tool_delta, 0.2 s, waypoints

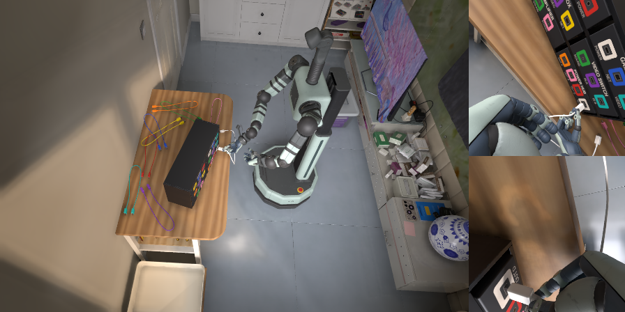R 24 1614 1106, -91 -7 -40, -1 99 -16, 0, tips 12 33 104, 14 45 106, 6 36 57, -8 34 51. L 154 1440 976, -33 18 93, 41 -86 32, 24, tips 12 -21 104, 18 -58 106, 3 -57 105, -10 -58 102. Base. Camera 1658, 5 83 55, 100 -5 0

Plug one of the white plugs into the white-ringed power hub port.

R509496504500499501501t502512496i503486495m500500498r500500499 L500500501500500500499t500500500i500500500m500500500r500500500 B500500500
